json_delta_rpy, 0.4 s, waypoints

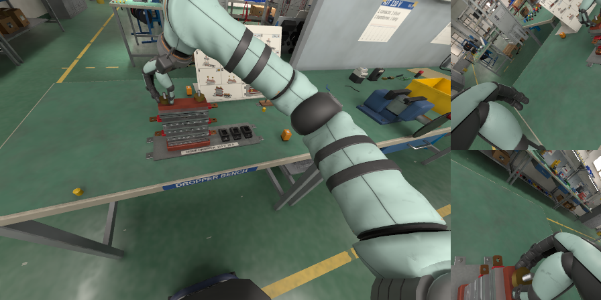R 609 9 174, 0 0 -100, 71 71 0, 19, tips 5 19 103, 19 48 104, 6 55 105. L 468 373 320, 0 0 -100, -98 21 0, 72, tips 12 3 105, 21 -82 105, 5 -82 105. Base. Camera 234 -24 396, 60 -26 -76, -29 -95 9

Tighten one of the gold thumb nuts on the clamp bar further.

{"right": {"position": {"x": 3.6, "y": -2.1, "z": 0.3}, "rotation": {"roll": -0.1, "pitch": -0.2, "yaw": -13.8}, "grip": 0.05, "thumb": {"thumb_x": 12.1, "thumb_y": 32.4, "thumb_z": -12.4}, "index": {"index_x": -2.0, "index_y": -13.9, "index_z": -6.8}, "middle": {"middle_x": -2.4, "middle_y": -18.1, "middle_z": -9.0}}, "left": {"position": {"x": 0.5, "y": -0.7, "z": 0.0}, "rotation": {"roll": 0.1, "pitch": 0.0, "yaw": 0.0}, "thumb": {"thumb_x": 0.0, "thumb_y": 0.4, "thumb_z": 0.0}, "index": {"index_x": 0.0, "index_y": -0.9, "index_z": 0.0}, "middle": {"middle_x": 0.4, "middle_y": -0.1, "middle_z": -0.1}}, "base": {"forward": 0.1, "left": 0.0, "turn_left": 0.0}}
